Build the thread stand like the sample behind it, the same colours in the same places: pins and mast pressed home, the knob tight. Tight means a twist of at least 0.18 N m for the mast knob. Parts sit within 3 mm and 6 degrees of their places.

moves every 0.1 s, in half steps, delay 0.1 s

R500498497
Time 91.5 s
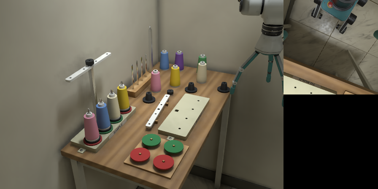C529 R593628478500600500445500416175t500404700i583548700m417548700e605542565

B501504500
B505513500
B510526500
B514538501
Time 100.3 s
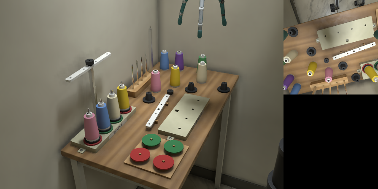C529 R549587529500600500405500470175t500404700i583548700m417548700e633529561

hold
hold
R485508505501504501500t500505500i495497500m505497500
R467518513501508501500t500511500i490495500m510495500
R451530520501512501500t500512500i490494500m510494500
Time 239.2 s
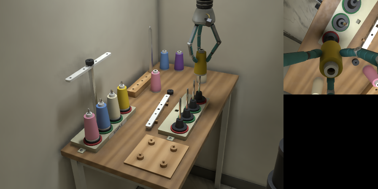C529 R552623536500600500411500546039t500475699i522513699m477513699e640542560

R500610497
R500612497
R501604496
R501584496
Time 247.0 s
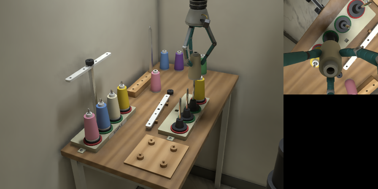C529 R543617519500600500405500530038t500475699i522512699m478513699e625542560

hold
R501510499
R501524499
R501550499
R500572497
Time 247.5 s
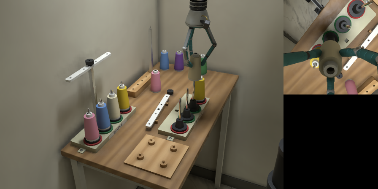C529 R543620520500600500405500530038t500475699i522512699m478513699e625544560

R500596497501500501500
R501610496
R501614496e500546492
R501606496
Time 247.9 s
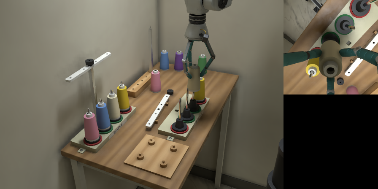C529 R543635520500600500405500530038t500475699i522512699m478513699e625551559

R500586497
R500564497t500505499i492496498m507494498
R503540497t500502499i497499499m503498499
R501520496t500499500i501500500m500501500
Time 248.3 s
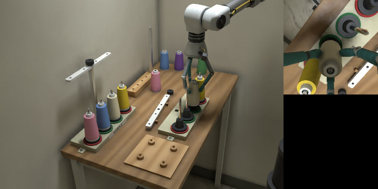C529 R543649520500600500405500530038t500474699i522512699m477512699e624556558

Rt500499500i501501500m499501500
R500500497t500498500i502501500m498501500
Rt500498500i502501500m498501500
Rt500495500i506503500m495503500
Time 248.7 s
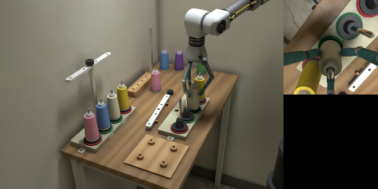C529 R543651520499600500405499530042t500472699i524513699m476514699e624557558

Rt500494500i506503500m495503500
Ri504503500
R500494497t500498500i502502500
R500472497t500499500m499501500
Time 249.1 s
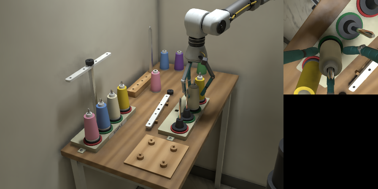C529 R543651520499600500405499530055t500466699i529516699m471517699e624557558

R500442497t500499501
R500406500
R497384503t500498500i502501500m498501500
R477398531t500498500e502448510
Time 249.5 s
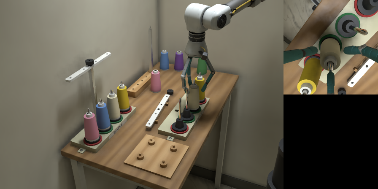C529 R543644520499600500405499530057t500465700i530517699m470517699e624554558

R456430563
R434472592
R422502608
R418518615
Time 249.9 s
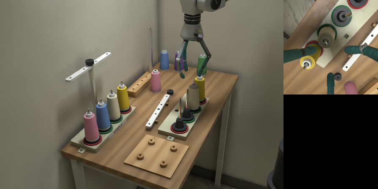C529 R536631530499600500405499530061t500463699i532518699m468518699e621548560

R417526616
R417528616
R417530616e432506488
R417530616
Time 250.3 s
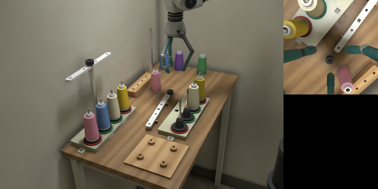C529 R524635546500600499405500530061t500463699i532518699m468518699e615549559

R419528613
R430524599
R446518578503500500500
R466510548
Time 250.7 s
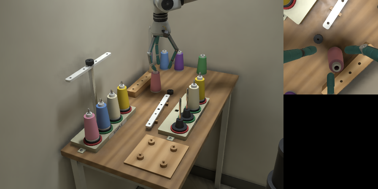C529 R511640564500600499405500530061t500463699i532518699m468518699e602550556

hold
R495498506
hold
hold
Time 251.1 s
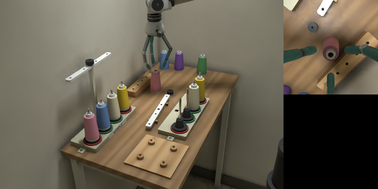C529 R507642571500600500405500530061t500463699i532518699m468518699e596551554

hold
R500516497
R500536497
R501562496
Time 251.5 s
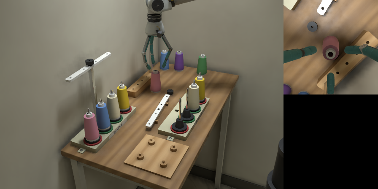C529 R507643571500600500405500530061t500463699i532518699m468518699e596552554

R501578496
R503578497
R501566496t500503500i498499500m502499500e485528486
R501542499t500508500i493496500m507496500
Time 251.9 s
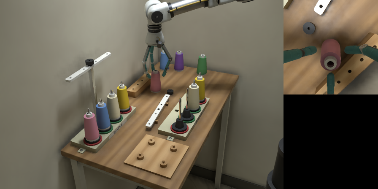C529 R507655571500600500405500530060t500463699i532518699m468518699e595557552

Rt500512500i490494500m510494500
R500506497t500512500i490494500m510494500
Rt500502500i498499500m502499500
Rt500505498i494496498m507496498
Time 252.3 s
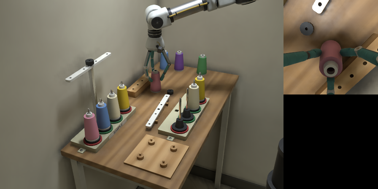C529 R507659571500600500405500530040t500474700i523513699m477513700e593559551

Rt500509497i489493496m512493496
Ri489494497
hold
R501494496
R503472494
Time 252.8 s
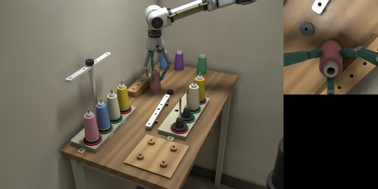C529 R507659571500600500405500530038t500475699i522513699m478513699e593559551

R504448487
R510426457
R518420424
R524420394
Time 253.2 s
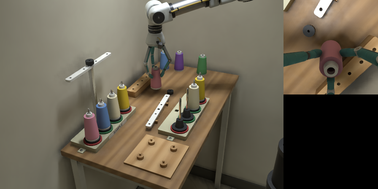C529 R508652568500600500405500530038t500475699i522513699m478513699e596557552

R528426379
R530432370e530476514
R532436369e525476512
R530436367e514480508
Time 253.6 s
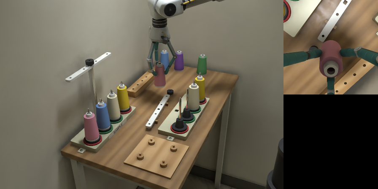C529 R512641549500600501405499530038t500475699i522513699m478513699e602553555

R530436367e509482505
R530436367e500484503
R530436367e492484500
R530438367e483484498
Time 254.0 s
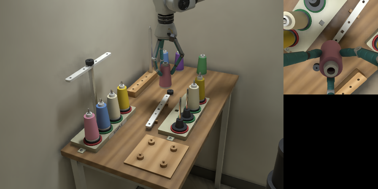C529 R517630526500600501405499530038t500475699i522513699m478513699e603549557

R530436367e479486497
R530436367e470482494
R532436369
R532440369
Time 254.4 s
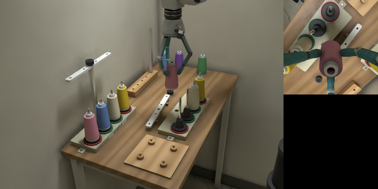C529 R522620506500600501405499530038t500475699i522513699m478513699e598546555

R529448374
R524478397
R516508427
R510520460
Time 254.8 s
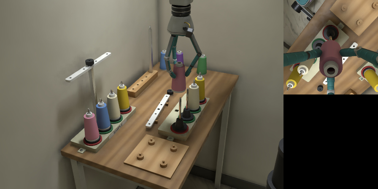C529 R526615489500600501405500530038t500475699i522513699m478513699e590545553

hold
hold
hold
hold
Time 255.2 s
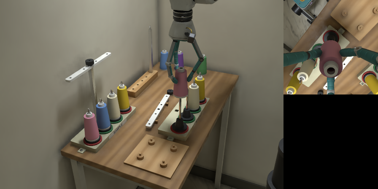C529 R526617487500600500405500530038t500475699i522513699m478513699e589547552

hold
R501512499
R501528499499500501500
R503554497
R501576496t500507498i489495497m510492497
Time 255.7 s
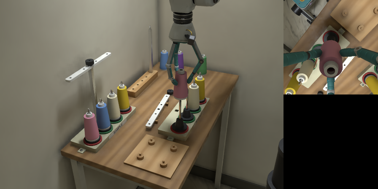C529 R526620487500600500405500530038t500475699i522513699m478513699e590548552

R501598496e511550494
R500610497e511554491
R500612497e510552490
R503604497
